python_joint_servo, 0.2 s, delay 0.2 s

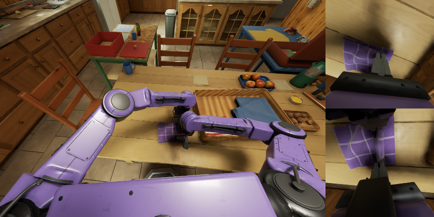R joints 58 53 95 130 -91 -95 105, 348 -118 51, 5 11 -99, 3 -99 -11, 5. L joints 94 -19 57 58 -42 -83 -84, 452 -126 53, -5 11 -99, 2 -99 -11, 2. Torso joints 741. Base. Camera 122 -4 685, 57 -4 -82, -6 -100 0
right.servo_j([1.011, 0.926, 1.653, 2.272, -1.585, -1.662, 1.825])
right.gripper.move(0.005)
left.servo_j([1.643, -0.331, 0.989, 1.019, -0.728, -1.456, -1.472])
left.gripper.move(0.002)
torso.move(0.741)
base.move(0.000, 0.000, 0.000)

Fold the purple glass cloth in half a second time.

right.servo_j([1.020, 0.899, 1.659, 2.269, -1.574, -1.640, 1.825])
right.gripper.move(0.003)
left.servo_j([1.685, -0.300, 0.977, 1.084, -0.714, -1.477, -1.447])
left.gripper.move(0.001)
